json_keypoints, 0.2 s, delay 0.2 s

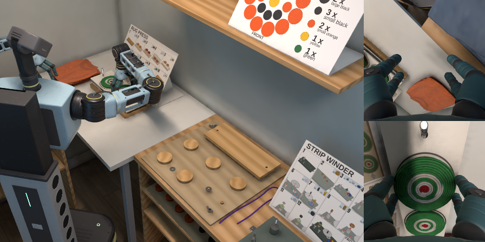R 506 -204 86, 0 0 -100, -77 64 0, 101, tips 18 -58 131, 19 60 131, -19 60 132, -19 -58 131. L 427 169 160, 3 -31 -95, 1 95 -31, 77, tips 19 47 131, 19 -47 131, -19 -47 131, -19 47 131. Base. Camera -1113 -809 1257, 77 15 -63, 20 -98 1
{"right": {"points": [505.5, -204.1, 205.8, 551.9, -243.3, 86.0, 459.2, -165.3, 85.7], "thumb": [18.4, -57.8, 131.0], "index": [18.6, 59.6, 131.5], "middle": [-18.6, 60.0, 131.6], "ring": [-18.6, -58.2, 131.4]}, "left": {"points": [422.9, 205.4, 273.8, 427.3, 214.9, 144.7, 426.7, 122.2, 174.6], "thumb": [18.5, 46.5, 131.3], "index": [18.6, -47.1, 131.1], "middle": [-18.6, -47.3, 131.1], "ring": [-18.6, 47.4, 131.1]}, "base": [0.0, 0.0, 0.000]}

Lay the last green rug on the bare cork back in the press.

{"right": {"points": [505.3, -204.2, 195.2, 553.7, -244.9, 75.5, 457.6, -164.0, 75.0], "thumb": [18.5, -61.4, 131.0], "index": [18.6, 62.7, 131.5], "middle": [-18.6, 63.2, 131.5], "ring": [-18.6, -61.9, 131.5]}, "left": {"points": [423.0, 205.3, 273.7, 427.4, 214.7, 144.7, 426.9, 122.3, 174.5], "thumb": [18.5, 47.1, 131.6], "index": [18.6, -47.2, 131.2], "middle": [-18.6, -47.4, 131.2], "ring": [-18.6, 47.8, 131.1]}}
